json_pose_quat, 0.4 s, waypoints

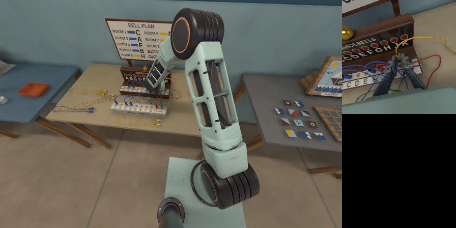R 615 299 95, 73 1 -68, 1 -100 0, 12. Base. Camera -11 144 686, 54 7 -84, 13 -99 0
{"arm": {"position": [0.615, 0.299, 0.095], "rotation": [0.002, -0.917, -0.006, -0.398], "gripper": 0.012}, "base": [0.000, 0.000, 0.000]}

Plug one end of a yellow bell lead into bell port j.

{"arm": {"position": [0.601, 0.298, 0.094], "rotation": [0.001, -0.918, -0.005, -0.396], "gripper": 0.000}}
